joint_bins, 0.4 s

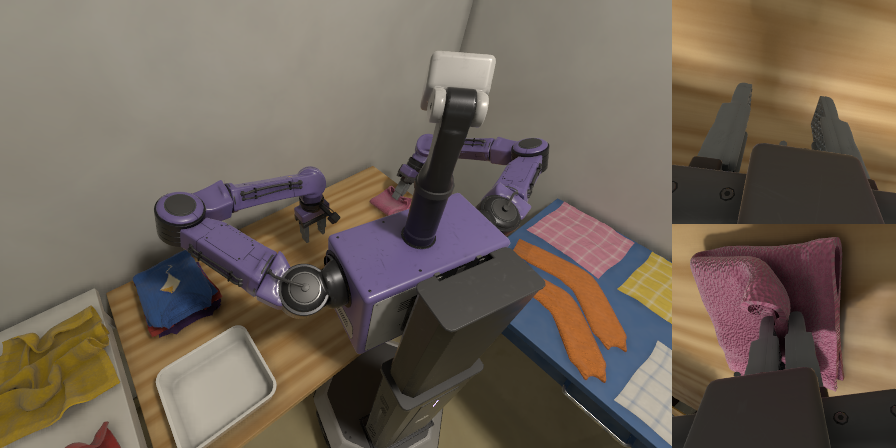R joints 107 67 54 97 -30 -77 23, 475 -275 32, -11 51 -85, 19 -83 -53, 8. L joints 115 44 69 128 -52 -91 119, 370 111 102, 0 0 -100, 22 -98 0, 49. Torso joints 643. Base. Camera -265 331 865, 62 -29 -73, -41 -91 1

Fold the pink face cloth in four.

130 127 127 128 124 127 132 64 128 124 128 126 128 129 129 133 128 128 128 128
